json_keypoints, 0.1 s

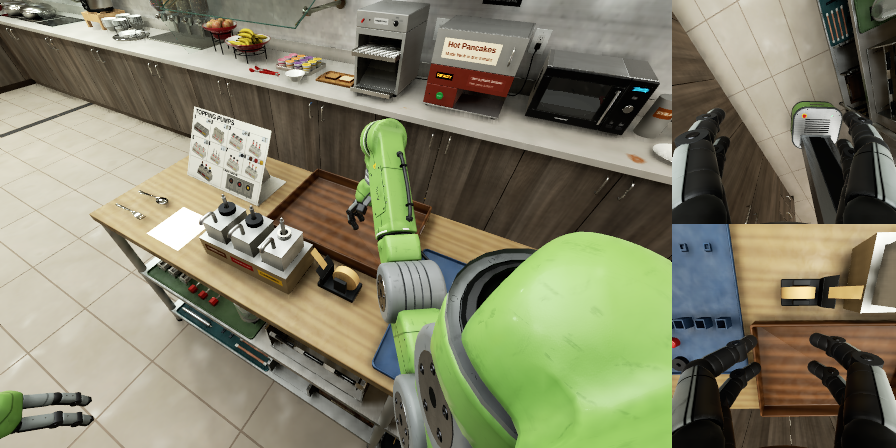R 494 -438 241, 0 1 -100, 89 45 1, 58, tips 18 -37 146, 18 37 146, -18 37 147, -18 -37 146. L 469 318 189, 0 0 -100, 0 -100 0, 126, tips 18 74 147, 18 -74 147, -18 -74 147, -18 74 147. Base. Head -35 45. Camera 100 -47 797, 58 -41 -71, -57 -82 0
{"right": {"points": [493.1, -439.3, 360.6, 458.8, -455.9, 240.3, 528.5, -421.1, 240.8], "thumb": [18.1, -37.2, 146.1], "index": [18.4, 36.7, 146.5], "middle": [-18.4, 36.5, 146.6], "ring": [-18.4, -36.6, 146.4]}, "left": {"points": [469.5, 317.5, 309.2, 469.4, 244.6, 189.1, 469.5, 390.7, 189.3], "thumb": [18.4, 74.0, 146.6], "index": [18.4, -74.1, 146.5], "middle": [-18.4, -74.1, 146.5], "ring": [-18.4, 74.1, 146.5]}, "base": [0.0, 0.0, 0.000], "head": [-0.611, 0.785]}

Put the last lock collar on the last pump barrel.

{"right": {"points": [457.5, -492.5, 360.7, 422.4, -509.7, 240.7, 492.6, -475.1, 240.7], "thumb": [18.1, -37.3, 146.2], "index": [18.4, 37.0, 146.5], "middle": [-18.4, 37.4, 146.7], "ring": [-18.4, -36.5, 146.4]}, "left": {"points": [469.7, 317.6, 309.3, 469.4, 244.8, 189.1, 469.5, 390.9, 189.4]}, "base": [-0.1, 0.0, 0.000]}
